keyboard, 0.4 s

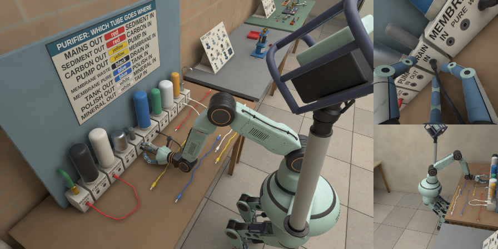R -206 926 796, -85 22 47, 25 97 1, 45, tips 0 -51 147, 18 10 147, -18 10 147. Base. Camera 1766, 0 68 73, 100 0 0

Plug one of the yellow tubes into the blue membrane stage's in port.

> d5 r12 s3
